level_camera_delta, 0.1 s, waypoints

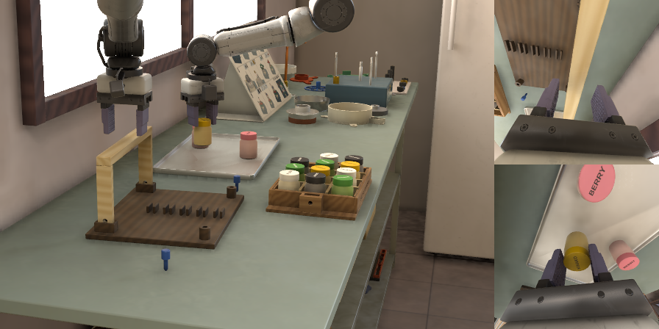R -104 440 2007, 0 100 0, 86 0 50, 39. L -230 360 1559, 0 100 0, -98 0 18, 55. Base. Camera 539, 0 27 96, 100 -2 0

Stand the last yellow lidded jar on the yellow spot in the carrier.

R570490439500500500490 L501500499500500499500 B500500500
